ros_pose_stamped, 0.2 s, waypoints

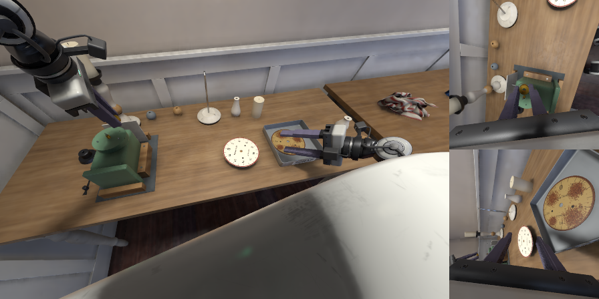R 372 -364 108, 73 51 -46, -38 -26 -89, 67. L 555 146 241, 31 -2 -95, -94 -13 -30, 25. Base. Head -22 54. Camera 138 -27 533, 54 -22 -81, -37 -93 0
right_pose: {position: {x: 0.3720, y: -0.3643, z: 0.1076}, orientation: {x: -0.756, y: 0.397, z: -0.240, w: 0.461}}
right_gripper: {position: 0.0667}
left_pose: {position: {x: 0.5551, y: 0.1462, z: 0.2405}, orientation: {x: -0.742, y: 0.652, z: -0.122, w: 0.095}}
left_gripper: {position: 0.0252}
base: {forward: 0.0000, left: 0.0000, turn_left: 0.000}
head: {pan: -0.383, tilt: 0.944}

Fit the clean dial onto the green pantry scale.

right_pose: {position: {x: 0.3752, y: -0.3131, z: 0.1097}, orientation: {x: -0.739, y: 0.387, z: -0.256, w: 0.489}}
right_gripper: {position: 0.0919}
left_pose: {position: {x: 0.5550, y: 0.1464, z: 0.2408}, orientation: {x: -0.742, y: 0.653, z: -0.122, w: 0.095}}
left_gripper: {position: 0.0005}
